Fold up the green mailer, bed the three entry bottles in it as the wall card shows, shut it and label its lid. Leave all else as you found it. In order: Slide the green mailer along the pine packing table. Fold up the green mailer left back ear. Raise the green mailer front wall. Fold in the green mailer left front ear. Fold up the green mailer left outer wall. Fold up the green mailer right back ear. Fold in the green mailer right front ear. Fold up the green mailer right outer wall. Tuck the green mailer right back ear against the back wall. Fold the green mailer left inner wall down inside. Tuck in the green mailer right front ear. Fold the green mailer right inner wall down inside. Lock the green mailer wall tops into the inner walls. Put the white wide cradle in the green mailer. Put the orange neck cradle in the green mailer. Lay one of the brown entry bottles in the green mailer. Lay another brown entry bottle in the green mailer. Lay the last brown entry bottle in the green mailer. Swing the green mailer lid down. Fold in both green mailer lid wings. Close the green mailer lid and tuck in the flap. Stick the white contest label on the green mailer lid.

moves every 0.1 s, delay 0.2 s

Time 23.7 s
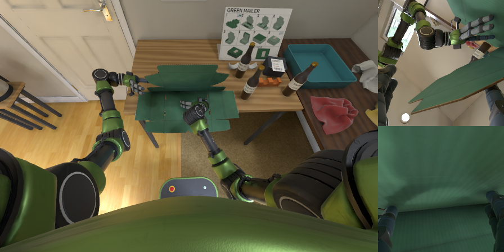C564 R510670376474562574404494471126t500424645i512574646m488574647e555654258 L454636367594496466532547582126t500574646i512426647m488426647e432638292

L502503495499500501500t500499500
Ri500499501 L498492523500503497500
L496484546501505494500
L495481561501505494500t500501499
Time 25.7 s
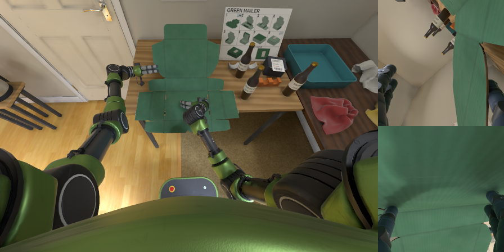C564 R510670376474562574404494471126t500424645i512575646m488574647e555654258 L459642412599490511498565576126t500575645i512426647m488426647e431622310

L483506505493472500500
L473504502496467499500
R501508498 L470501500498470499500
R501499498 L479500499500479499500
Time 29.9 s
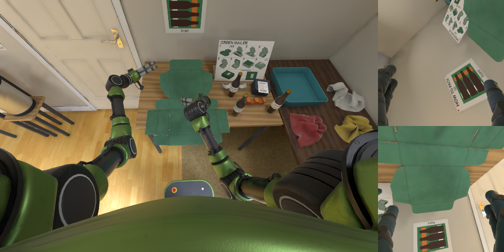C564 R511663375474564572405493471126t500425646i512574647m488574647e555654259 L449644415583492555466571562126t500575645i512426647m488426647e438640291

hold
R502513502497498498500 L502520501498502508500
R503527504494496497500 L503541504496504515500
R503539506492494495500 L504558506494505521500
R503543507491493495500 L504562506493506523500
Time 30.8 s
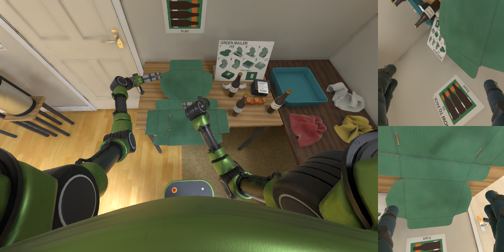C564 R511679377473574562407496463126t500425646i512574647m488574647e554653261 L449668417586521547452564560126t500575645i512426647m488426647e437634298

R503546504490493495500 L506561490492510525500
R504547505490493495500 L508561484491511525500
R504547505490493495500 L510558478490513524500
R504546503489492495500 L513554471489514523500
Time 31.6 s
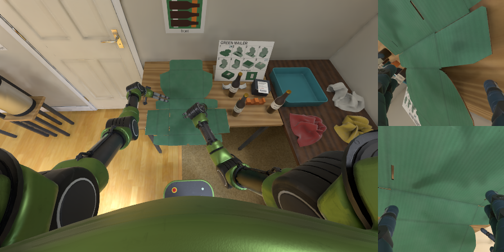C564 R512709380474589538414497449126t500425646i512574647m488574647e551651271 L454709406569571515438547564126t500575645i512426647m488426647e443628306

R502533499499499500500 L504503492
R501531499
R501522499
L502499497
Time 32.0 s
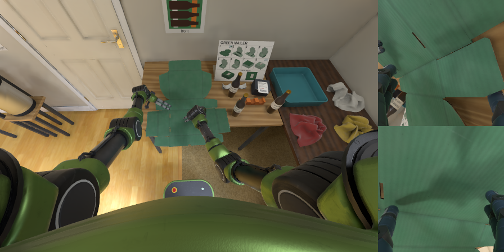C564 R512722380474591534416496446126t500425646i512574647m488574647e550649275 L456714400564576505440547565126t500575645i512426647m488426647e444628307

Lt500500501
hold
hold
hold
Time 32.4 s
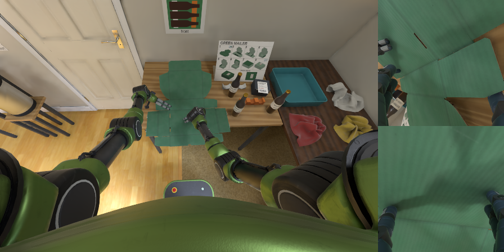C563 R512723382474590535416496447126t500423645i512575646m488574647e549649277 L456714400564576505440547565126t500576645i512426647m488426647e444628308

Rt500503501i500498501 L498485491494505499500t500498501
L494470482489510498500
L495458473485514497500t500497501
Rt500503501 L500456469485514496500
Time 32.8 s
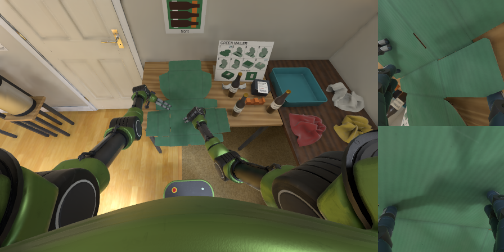C564 R512723381474590535415497447126t500424645i512575646m488574647e549649277 L455710398565576498443550565126t500576646i512426647m488426647e444628308

Ri500497501 L512458471489510493500t500498500
Rt500504501 L525461475493504489500
L537467484497499487500
L545474492499497486500
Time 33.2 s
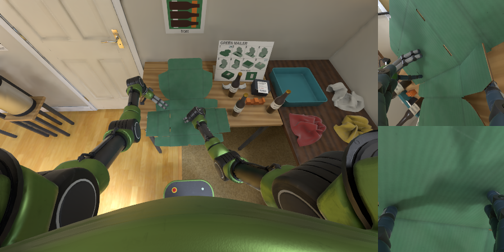C564 R512723381474590535416497447126t500424645i512575646m488574647e549649277 L458696388569570481454562564126t500574646i512426647m488426647e444632304

Ri500496502 L549485499500496486500
Rt500505502 L550495503500497487500t500499500
L544504506500497489500t500500501
Rt500505503i500495502 L535507507500497491500t500500501
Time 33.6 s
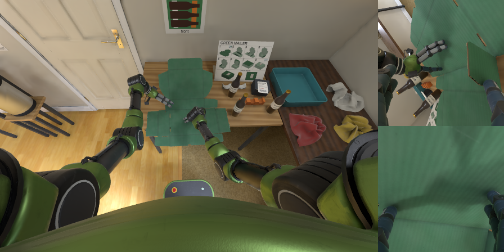C564 R512723382474590535416496447126t500424644i512575646m488574647e549649277 L471689387578560483461568562126t500574645i512426647m488426647e447635300

L522507506500498494500t500500501
L509504502t500499500
Rt500506503i500494503 L489497497500501503500
L471493492500502508500
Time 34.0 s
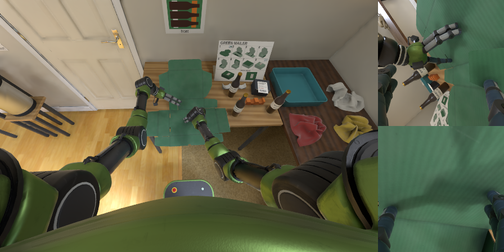C564 R512723381475590535415497447126t500424645i512575646m488574647e549649277 L482690389584552485466572561126t500575646i512426647m488426647e449634302

L458495492500503511500t500500499
L454502493499504512500t500501499
Rt500506502 L454512498499505512500
Ri500493502 L455518499498503511500t500501500
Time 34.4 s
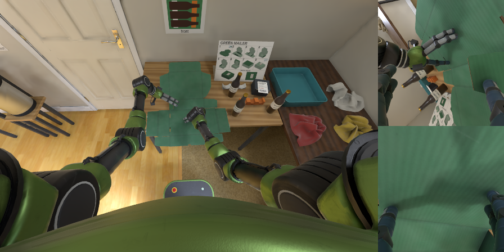C564 R512723382474590535415497447126t500424646i512575647m488574647e549649277 L472689387579559484461569562126t500574646i512426647m488426647e446635300

L452520488494496504500
Rt500507502 L447518473489487496500
L444516460485480489500
Ri500492503 L444515453483476485500
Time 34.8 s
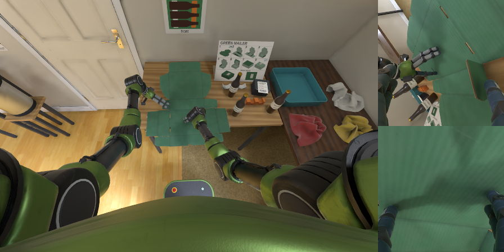C564 R512723381475590535415497447126t500424645i512575646m488574647e549649277 L456694385573565481456567559126t500575645i512426647m488426647e441634300

Rt500507503 L447515450483475484500
Ri500491503 L450516449483474483500
L454518449483474483500
Rt500508504 L459521449483473482500
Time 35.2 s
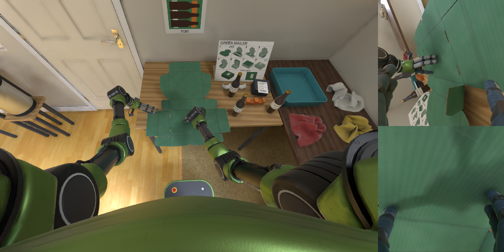C564 R512723382474590535416496447126t500424645i512575646m488574647e549649277 L437699370587549492456583533126t500575645i512426647m488426647e432640288

L468525450483473482500
Rt500509504 L478527453484473481500
Ri500491504 L492528459484473480500
L504528464485474479500
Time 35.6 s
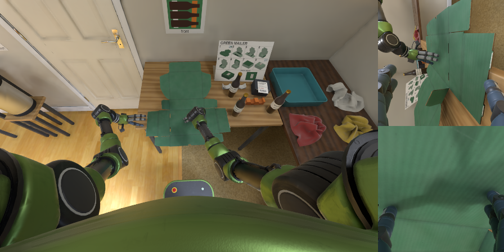C563 R512723382474590535416497447126t500424645i512575646m488574647e549649277 L424705354594530514469595503126t500575645i512426647m488426647e428645276

Rt500509503i500490504 L518527470486474477500
Rt500509503 L528525474487475476500
Rt500509503 L538522479488476475500
L544519482488476475500
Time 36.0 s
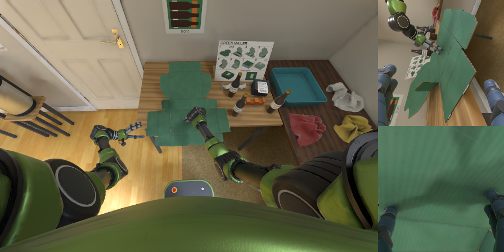C563 R513723382475590535415497447126t500424645i512575646m488574647e549649277 L425714343591511539496598481126t500575645i512426647m488426647e430649267

Rt500510504i500489504 L550516486488477474500
L554514487488477473500
L555511489489478472500
Ri500488504 L556507489489479472500
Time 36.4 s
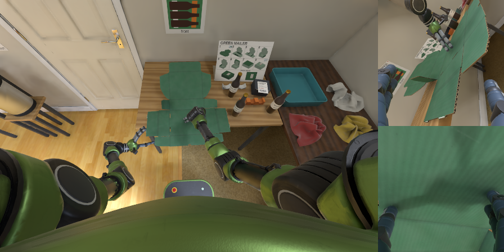C563 R512723382474590535416497447126t500424645i512575646m488574647e549649278 L441720337575490565536589471126t500575645i512426647m488426647e440653257

L553502490488480472500
L549495490489482474500
L534479492492487481500
Rt500511504i500487504 L518462498
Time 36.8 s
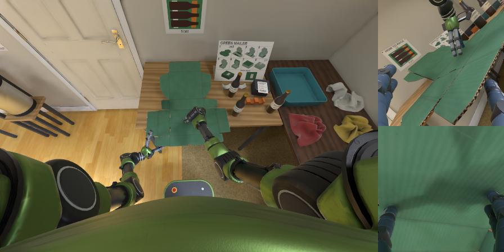C563 R512723382474590535415497447126t500424645i512575646m488574647e549649278 L456722335555480581565571473126t500575645i512426647m488426647e450655246

L506451509
L502450522
Ri500486504 L502459536
L502470548t500494503
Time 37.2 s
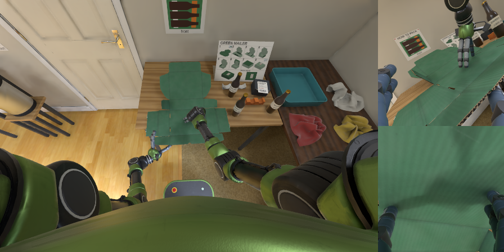C563 R512722382474590534416496447126t500425645i512575646m488574647e549649278 L461710335545479587575561475126t500579644i512426647m488426647e457654233

L501484552t500492504
Ri500486504 L501497551t500490504
L501507545t500490504
Rt500511504 L501512539t500491504
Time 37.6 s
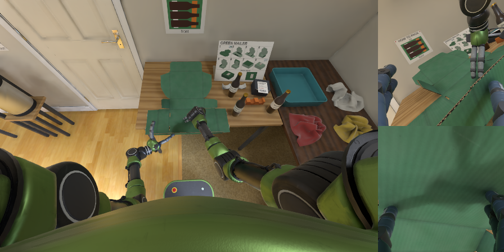C563 R512723382474590535415496447126t500424645i512572647m488574647e549649278 L462701348546479586575561475126t500580644i512426647m488426647e453655240

Ri500489504 L500509527t500492504
Lt500493503
Ri500489504
L501500502
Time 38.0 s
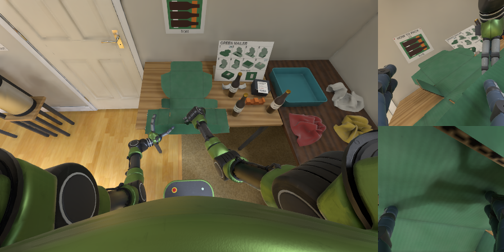C563 R512723382474590535415496447126t500425646i512573647m488574647e549649278 L461704359546478586576559474126t500573646i512426647m488426647e449654250

Ri500490504 L501493490t500496501
L502487474t500497501
L502488459t500499500
Ri500490503 L503495451t500501500
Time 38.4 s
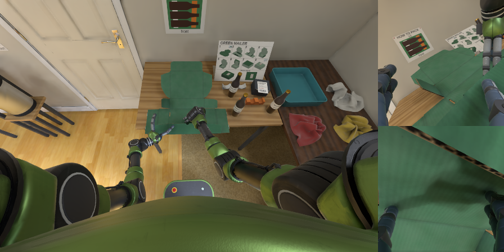C563 R512723382474590535415496447126t500425646i512573647m488574647e549649278 L461703357546478586576560474126t500571647i512426647m488426647e451655246

L503508451t500502499
L504518456t500503499
Rt500510503i500491503 L503517470t500503499
L503511485t500503499
